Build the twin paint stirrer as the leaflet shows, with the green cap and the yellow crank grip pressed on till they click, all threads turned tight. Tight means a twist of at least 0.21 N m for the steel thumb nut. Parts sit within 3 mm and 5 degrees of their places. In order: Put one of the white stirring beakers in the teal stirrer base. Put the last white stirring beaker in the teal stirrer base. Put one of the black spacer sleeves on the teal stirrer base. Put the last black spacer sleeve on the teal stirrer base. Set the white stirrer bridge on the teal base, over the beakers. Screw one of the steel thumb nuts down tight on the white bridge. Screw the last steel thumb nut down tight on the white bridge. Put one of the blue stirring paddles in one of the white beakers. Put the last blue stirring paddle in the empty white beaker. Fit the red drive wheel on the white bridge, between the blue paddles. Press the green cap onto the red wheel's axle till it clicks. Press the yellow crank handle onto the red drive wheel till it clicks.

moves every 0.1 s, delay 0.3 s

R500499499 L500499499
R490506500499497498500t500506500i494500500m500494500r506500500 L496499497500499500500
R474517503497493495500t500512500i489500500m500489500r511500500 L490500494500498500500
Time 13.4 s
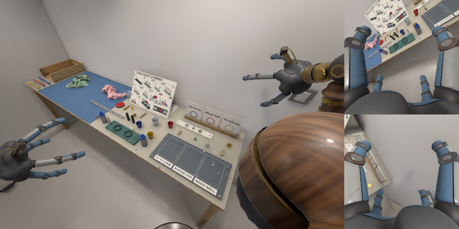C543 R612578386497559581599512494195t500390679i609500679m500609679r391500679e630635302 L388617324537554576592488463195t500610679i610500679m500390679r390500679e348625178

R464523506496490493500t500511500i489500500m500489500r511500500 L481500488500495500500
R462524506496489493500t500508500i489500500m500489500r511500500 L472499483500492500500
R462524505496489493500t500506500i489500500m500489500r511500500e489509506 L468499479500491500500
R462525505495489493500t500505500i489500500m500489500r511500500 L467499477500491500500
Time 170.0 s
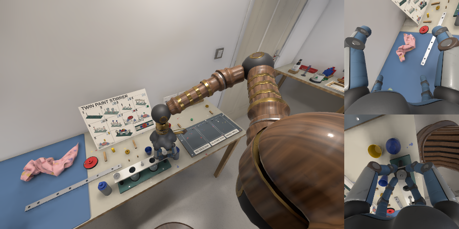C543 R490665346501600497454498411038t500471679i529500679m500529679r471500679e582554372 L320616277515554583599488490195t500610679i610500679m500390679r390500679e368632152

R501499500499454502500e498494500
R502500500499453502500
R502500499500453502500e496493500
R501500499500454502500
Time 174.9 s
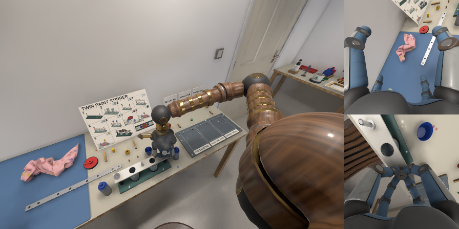C543 R490665346501600497570501572022t500479678i521499678m500521679r479501679e589576370 L320616277515554583599488490195t500610679i610500679m500390679r390500679e368633152

R502499499499491500500t500504498i495501498m500495498r505500498
R502499499499485500500t500499500i500499500m500501500r499500500
R502499499500478501500t500499500i501499500
R502500499500466501500t500498500i502499500m501502500r498501500e498490502
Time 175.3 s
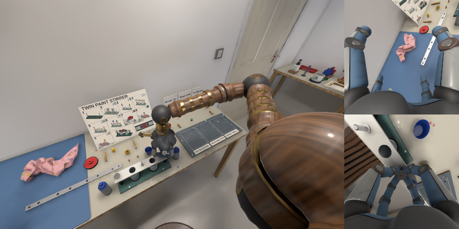C543 R490665346501600498575501566022t500479678i521499678m500521679r479500679e589575370 L320616277515554583599488490195t500610679i610500679m500390679r390500679e368632152

R501500500499457501500t500498499i502499499m501502499r498501499
R501500499499453501500t500495500i505498500m501505500r495500500e496488503
R501500499499452502500t500494500i507498500m502505499r494500500
R500500499499452502500i506499500m505504499
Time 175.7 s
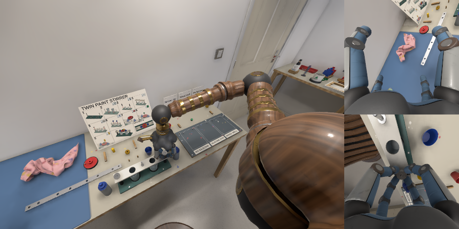C543 R490665346501600498548502588027t500477679i523501679m499523679r477500679e588572371 L320616277515554583599488490195t500610679i610500679m500390679r390500679e368632152

R499499499499452502500t500498500i503500500m506502499r498500500e495491501
R498499499499451502500i502500501m511501500e494488502 Le499500501
R497499499499451502500t500501500m516501500
R498499499499451502500i501500501m513501501e495489502
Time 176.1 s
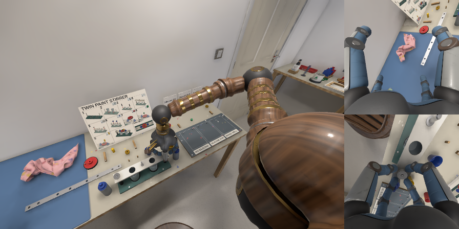C543 R490665346502600497478503598040t500470679i528499678m491530679r471500679e587568371 L320616277515554583599488490195t500610679i610500679m500390679r390500679e368632152

R501501499499452502500i499500500m501499500
R502499500500452502500m498499501
R502500499500452502500i499500500m497499501e496492500
R501500499499452501500
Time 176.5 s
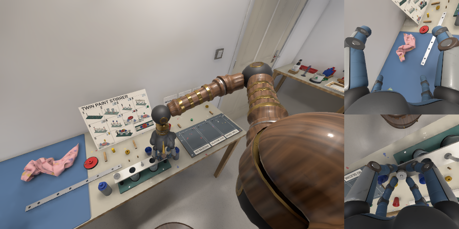C543 R490666346501600497418503557040t500471679i530500679m503530678r471500679e585563372 L320617277515554583599488490195t500610679i610500679m500390679r390500679e368633152

R500499499499452501500e493492501
R499499499499452502500r502505499
R498499499499452502500r502509499e494493501
R499500499500451502500m501501500r501509499
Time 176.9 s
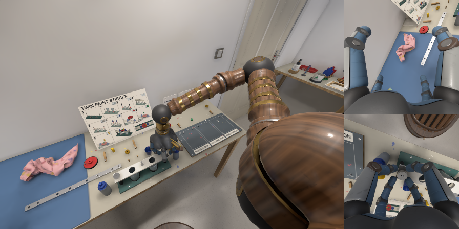C543 R490664346501600497401501488038t500471679i530500679m499528679r469493680e584558372 L320616278515554583599488490195t500610679i610500679m500390679r390500679e367632152

R501500499500451502500r500504500e494491500
R502499499499452502500
R502499499499452501500r503503499
R502500498499452501500r505506498e495493501
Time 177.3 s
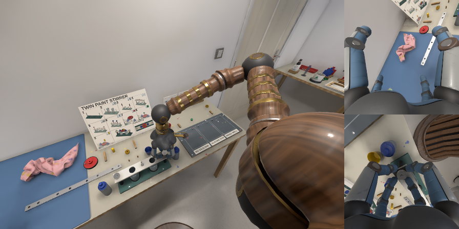C543 R490665347501600497435499424039t500471679i529500679m500529679r470498679e583555372 L320616277515554583599488490195t500610679i610500679m500390679r390500679e368632152

R502500496499452502500r506507498
R502499495499452502500r507511498e497494500
R503499494499451501500r507517498e494493500
R503499494498451501500r506523499e495494500
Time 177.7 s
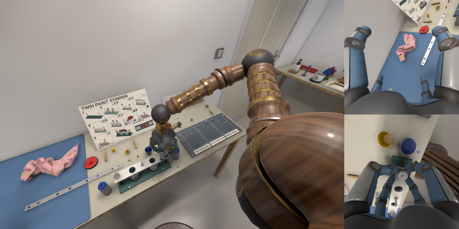C543 R489665347501600498502498400039t500471679i529500679m500530679r467490680e581551371 L320616277515554583599488490195t500610679i610500679m500390679r390500679e368632151

R502499497499451501500m500499500r502515499e496495500
R501500500499452501500r498501501
R501500501499452502500r497496501e497496500
R502500501499461502500r497494501
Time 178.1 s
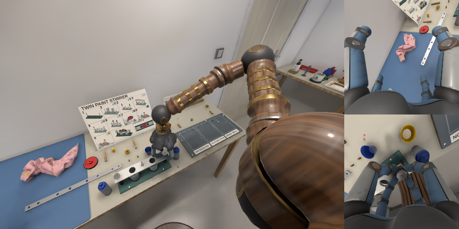C543 R490665346501600497568497427040t500471679i529500679m500530679r474501678e580548372 L320616277515553583599488490195t500610679i610500679m500390679r390500679e368632152

R502500500500480501500t500499500
hold
hold
hold
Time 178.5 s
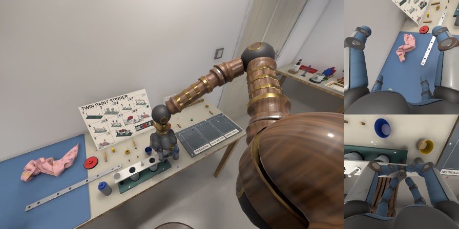C543 R490665346501600497599499486039t500471679i529501679m500529679r472501678e579547371 L320617278515554583599488490195t500610679i610500679m500390679r390500679e368633152

R500500500500504500500t500505500i495500500m500494500r504500500
R500500500500509500500
R501500499500515500500t500505500i495500500m500494499r504500500
R502500499500522499500t500505500i495500500m500494499r505500500e501502501
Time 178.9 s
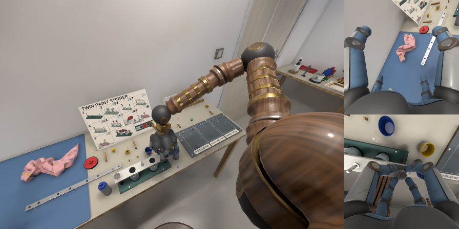C543 R490665346501600497600499490039t500471679i529500679m500529679r471500679e579546372 L320617277515554583599488490195t500610679i610500679m500390679r390500679e368633152

R501500500500533499500t500505500i495500500m500499499
R501500500500543499500t500499500i501500500r505500500e500505500
R502500499500547499500t500498500r505500500
R502500499501548498500t500503499i496501498m500496498r503500498
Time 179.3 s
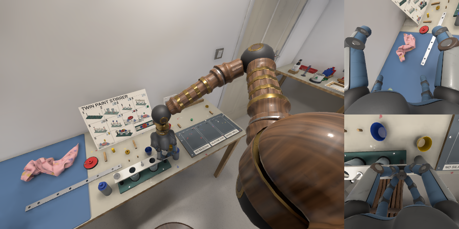C543 R489665346501600497593498463027t500477679i523500679m500524679r476500679e579548372 L320617277515554583599488490195t500610679i610500679m500390679r390500679e368633152

R501500500501548498500t500509497i488501495m500489496r509499495e501507502
R501500500501548499500t500513494i481501491m500483492r516498490
R501500499500548499500t500513493i480500490m499482491r517498490e500506500
R501500499500548498500
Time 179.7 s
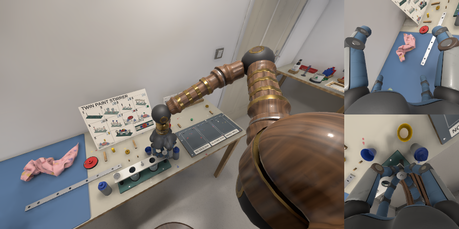C543 R489665346501600497545497411026t500478679i523500679m501523678r478501679e580550372 L320616278515554583599488490195t500610679i610500679m500390679r390500679e368632152

R501500499500548498500m500483491r516499491
R501500499501548499500i482499491e503507501
R501500499501548499500
R501500499500548499500
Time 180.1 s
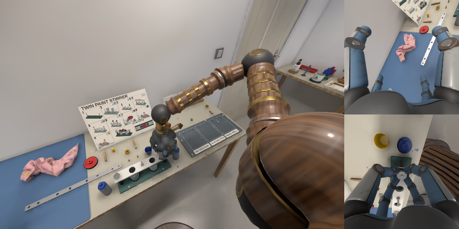C543 R489665346501600497483497402023t500479678i521500679m500522678r479501678e581552372 L320616277515554583599488490195t500610679i610500679m500390679r390500679e368632152

R501499499500548499500e503508500
R501499499500548498500
R501500499501548498500e500507501
R501499499501548499500i482499490m501484491r516501491
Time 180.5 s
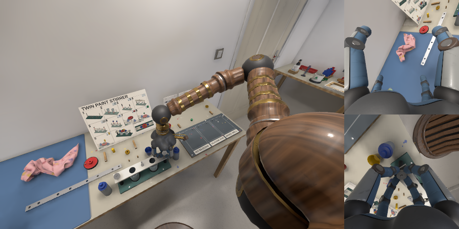C543 R490666346501600497416499446023t500479679i521500679m500521678r479500678e583557372 L320617277515554583599488490195t500610679i610500679m500390679r390500679e368633152

R501499499500547499500e502510499
R501499500500547499500
R501499500501548498500r515501492e501508501
R501499500501548498500
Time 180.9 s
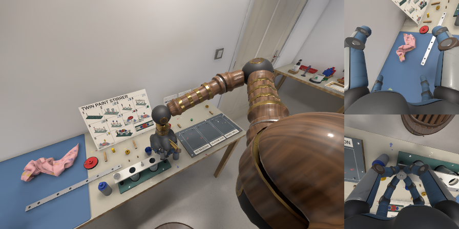C543 R490665346501600497400501507023t500479679i521500679m499521678r479500678e584560372 L320617277515554583599488490195t500610679i610500679m500390679r390500679e368633152

R501500499500548499500e502511499
R501499499500548499500
R501499500501548499500e502509500
R501499500501548498500
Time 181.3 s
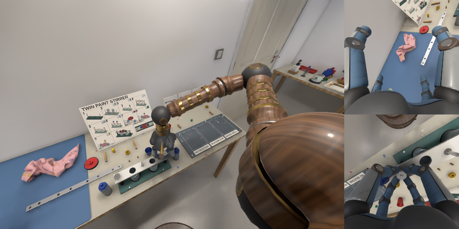C543 R489666346501600497437503578023t500479679i521499679m499521678r479501678e585565372 L320617277515554583599488490195t500610679i610500679m500390679r390500679e369633152

R501499499501548499500e501509500
R501499499500548499500
R501499500500548499500t499514493i483498491m502484492r516501492
R501499500500548498500e501512499
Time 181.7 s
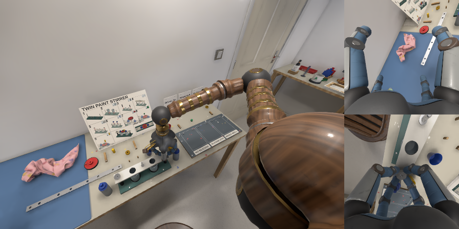C543 R489667346501600497505503600023t500479679i520500678m499521678r478501678e587570371 L320618277515554583599488490195t500610679i610500679m500390679r390500679e368633152

R501499499501539498500
R501499499501520499500
hold
hold
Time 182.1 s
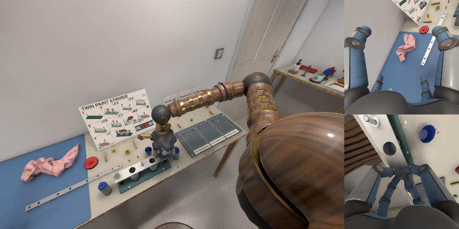C543 R489665346501600497564502577023t500479679i520498678m500522678r478501679e589574370 L320616277515554583599488490195t500610679i610500679m500390679r390500679e368633152

R502499500499496500500t499510494i486500493m501486493r513499493
R502499500499491501500t500504498i495500498m500495498r505500498
R502499500500485501500t500499500i501500500m500501500r500501500e500493501
R502499500500478501500t500499500r499501500
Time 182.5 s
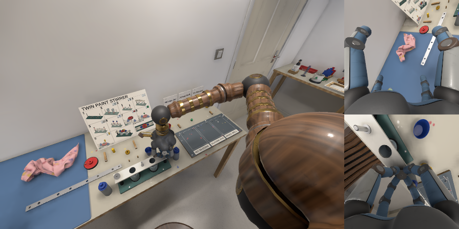C543 R489666346501600497576501565023t500479679i521499678m500522678r478501679e588576370 L320617277515554583599488490195t500610679i610500679m500390679r390500679e368633152

R501500499500467501500t500499500i502499500m501502500r498501500
R501500499499457501500t500498500i502499500m501503500r498501500e495489502
R502500500499453501500t500495500i505499500m501506500r495500500
R502500500499452501500t500494499i507500500m501507500r494500499e496487502
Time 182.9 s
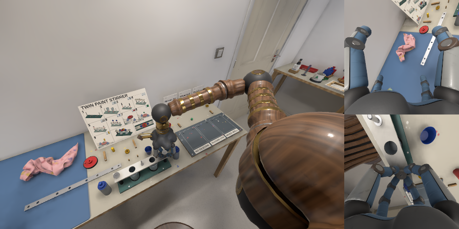C543 R490664347501600497560502580026t500477679i522500679m499523678r477501679e589572371 L320615277515554583599488490195t500610679i610500679m500390679r390500679e367632152

R501500499499452502500i505501500m500504500r496499499
R501499500499452502500t500498500r498499500e497489501
R501500500500452502500
R501500500500452501500m500500501
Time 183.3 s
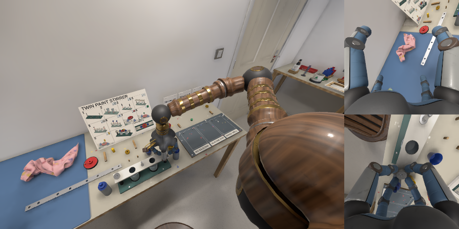C543 R490665346501600497487503599037t500472679i528499678m500529678r472501679e587568371 L320616277515553583599488490195t500610679i610500679m500390679r390500679e368632152

R501500499499452501500e494489502
R501499500499452502500
R502499499500452502500m501498499
R502500498499452501500m503497499e495492501
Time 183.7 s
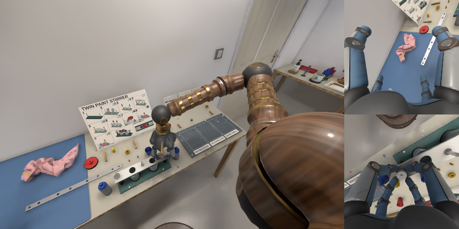C543 R489666346501600497424503564040t500471679i529500679m499530679r470500679e586565372 L320617277515554583599488490195t500610679i610500679m500390679r390500679e368633152

R502499497499452501500m505495498
R501499496499452501500m508494498e495492501
R502499495499451501500m513493498e495491501
R503499494498451501500m519493498e497491501
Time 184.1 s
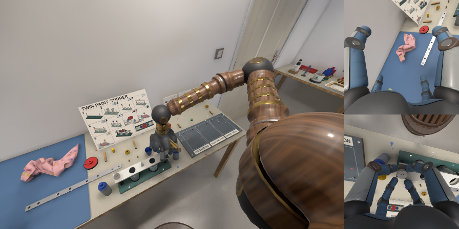C543 R489665347501600498400501497043t500471679i529500679m489533680r471500679e584559371 L320616277515554583599488490195t500610679i610500679m500390679r390500679e368632152

R503499493498451501500m525495499e497493501
R501500499499451502500i499500500m507500500e496494500
R501500501499451502500m499503501
R501500501499452501500e497494501
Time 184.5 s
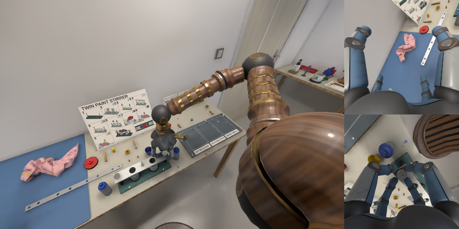C543 R490665346501600497428499431036t500471679i530500679m499527678r471500679e583556372 L320617277515553583599488490195t500610679i610500679m500390679r390500679e368633152

R501500500500452501500m497502501
R501500499500452502500e494493500
R502500499499452502500
R502499500499452501500e495494500
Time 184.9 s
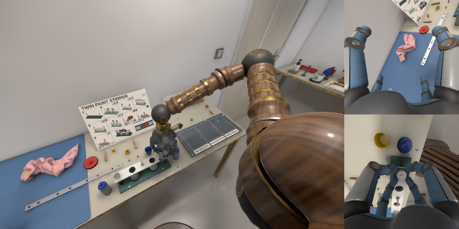C543 R489665347501600497493497400038t500471679i529500679m501528678r471500679e581553372 L320616278515554583599488490195t500610679i610500679m500390679r390500679e368633152

R501499500500452502500
R501500500500452502500e496494500
R502500499499452501500
R501499500499452501500e497494501
